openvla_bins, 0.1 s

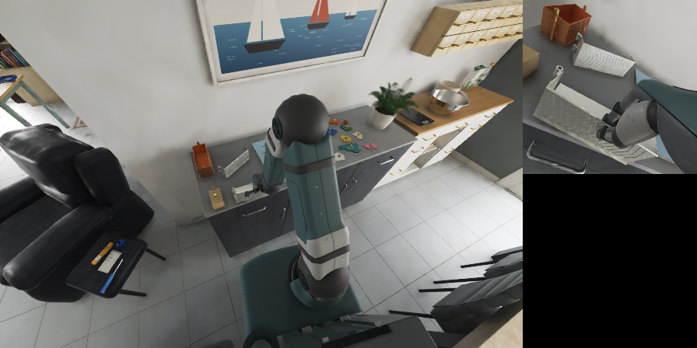R -28 81 874, -13 62 77, -19 -78 59, 0, tips 15 38 124, 21 49 125, 4 52 124. Base. Head -12 52. Camera 809, 0 -62 -78

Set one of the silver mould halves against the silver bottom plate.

126 129 129 128 127 127 0 128 128 128 128 128 128 128 128 128 128 128 128 128 128
